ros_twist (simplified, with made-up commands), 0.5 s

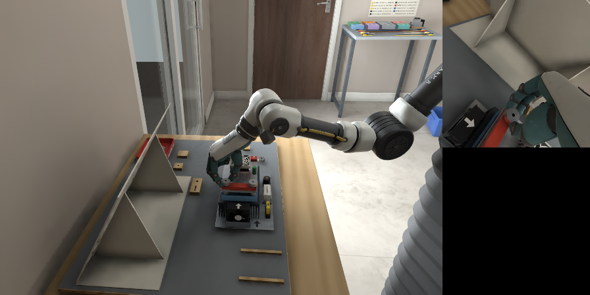R 584 -289 952, -1 1 -100, 99 -12 -1, 11, tips 7 33 123, 25 60 126, 6 60 125, -9 40 59, -21 39 54. Base. Camera 728 378 1466, -17 -84 -52, -98 21 -2

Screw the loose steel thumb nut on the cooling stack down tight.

twist: {linear: {x: 0.000, y: 0.002, z: -0.003}, angular: {x: 0.01, y: 0.00, z: -0.42}}
gripper: {position: 0.000}
thumb: {thumb_x: 0.005, thumb_y: 0.003, thumb_z: -0.003}
index: {index_x: 0.000, index_y: -0.002, index_z: -0.001}
middle: {middle_x: -0.001, middle_y: -0.004, middle_z: 0.000}
ring: {ring_x: -0.002, ring_y: 0.003, ring_z: -0.004}
little: {little_x: -0.001, little_y: 0.003, little_z: -0.004}
cmd_vel: {linear: {x: 0.000, y: 0.000}, angular: {z: 0.000}}
